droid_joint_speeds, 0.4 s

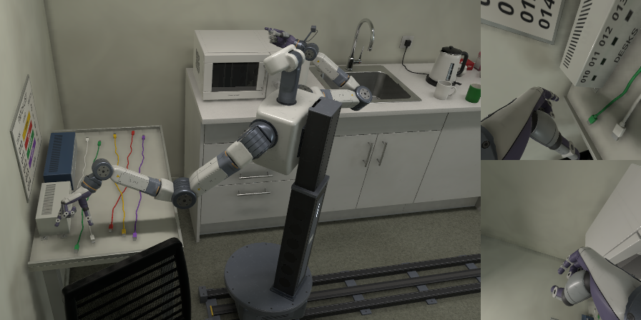R joints 106 130 -67 136 -68 18 -73, 341 -406 573, 62 69 37, 77 -63 -12, 14, tips 15 26 125, 16 67 125, 6 44 75, -10 40 66, -21 39 59. L joints 38 27 30 72 -26 -76 -17, 523 711 112, -33 45 -83, -80 -60 0, 72, tips 15 12 123, 15 -105 124, 6 -43 74, -10 -40 66, -21 -38 60. Torso joints 657. Base. Camera -519 1539 1303, 36 -74 -57, -87 -49 8

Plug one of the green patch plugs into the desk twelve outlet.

[0.00, 0.00, 0.00, 0.00, 0.00, 0.00, 0.00, 0.85, 0.000, 0.000, 0.000, 0.000, 0.000, 0.000, 0.000, 0.000, 0.000, 0.000, 0.000, 0.000, 0.000, 0.000, 0.000, -0.15, -0.01, 0.06, -0.13, 0.02, 0.24, 0.10, 0.46, 0.000, -0.029, 0.005, 0.000, 0.047, 0.002, 0.000, 0.000, 0.000, 0.000, 0.000, 0.000, 0.000, 0.000, 0.000, 0.000, 0.000, 0.000, 0.000]
